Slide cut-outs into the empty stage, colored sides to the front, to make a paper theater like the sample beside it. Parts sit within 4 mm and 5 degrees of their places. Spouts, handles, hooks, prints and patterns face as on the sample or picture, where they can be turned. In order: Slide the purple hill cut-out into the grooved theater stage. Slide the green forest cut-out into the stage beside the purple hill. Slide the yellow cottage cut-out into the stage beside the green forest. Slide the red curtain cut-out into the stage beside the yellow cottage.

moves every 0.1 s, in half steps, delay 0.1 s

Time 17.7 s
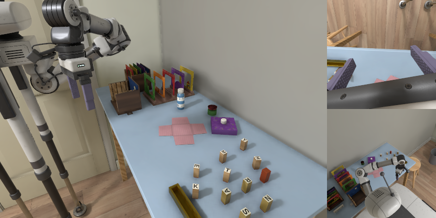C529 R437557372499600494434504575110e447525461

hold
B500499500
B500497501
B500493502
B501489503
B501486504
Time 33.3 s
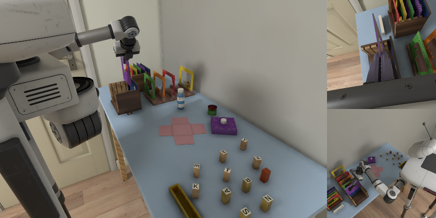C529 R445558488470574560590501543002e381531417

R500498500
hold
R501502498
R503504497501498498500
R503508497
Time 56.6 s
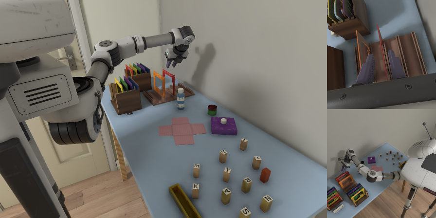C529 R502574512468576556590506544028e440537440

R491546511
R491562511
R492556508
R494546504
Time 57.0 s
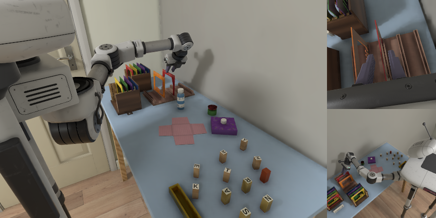C529 R501584514468576556590506544028e439541442

R494532504
R499518502
hold
hold
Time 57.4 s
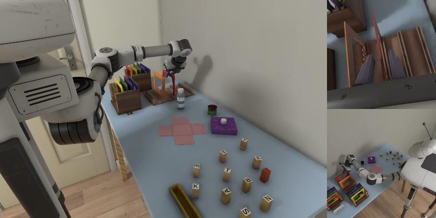C529 R500588515468576556590506544028e438544442

R500498500500500500472
hold
hold
hold
hold
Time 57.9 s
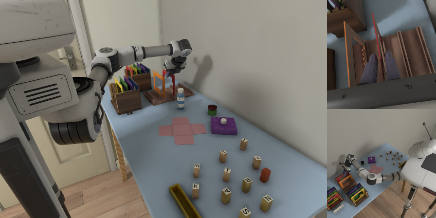C529 R500588515468576556590506544009e438544442

hold
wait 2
R502472501
R502438501
R497404497
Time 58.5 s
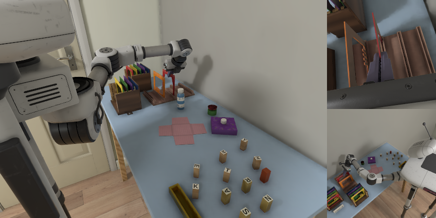C529 R500585515468576556590506544002e439541442

R490392494
R480386492
R472388488
R457398478501500498500
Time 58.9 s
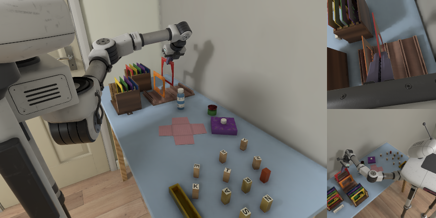C529 R498564514468577556590506544002e437530438

R440414468
R417444459501500498500
R403472453501498498500e393486477
R395492452501498498500
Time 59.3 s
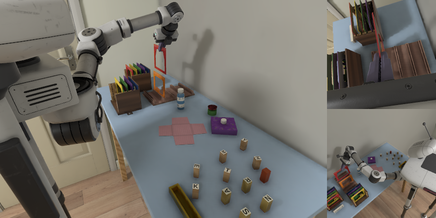C529 R487549508469576557590504544002e427524435

R393500449
R393502449501500498500
R392502446e389512456
R392502448e395526456
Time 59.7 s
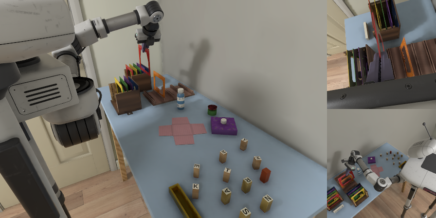C529 R466548498470576558590502544002e404523428

R393504449e400528449
R393504449499498497500e404526440
R396506448e407526433
R401520452e414518425
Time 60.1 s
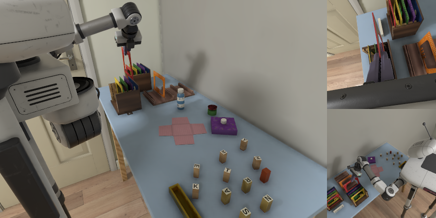C529 R443548486471576558590500544002e379529414

R415540460500500500500e425524430
R445552475e448528452
R477554488
R496536498
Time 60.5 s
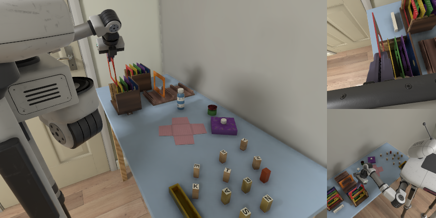C529 R428554479471576558590500544002e368533405

R500516500
hold
hold
hold
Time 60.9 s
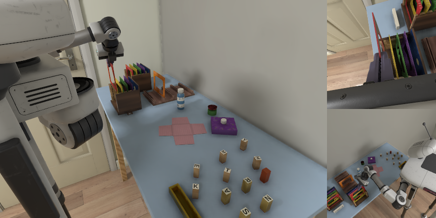C529 R428559479471576558590500544002e367535404

R502502501
R502504501499500497500
R502510501
R499516502
R500524500
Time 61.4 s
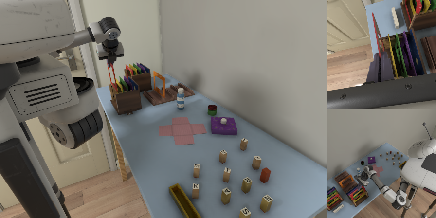C529 R428560479472577558590499544002e367536404

R500534500
R500556500
R500576500
R500586500
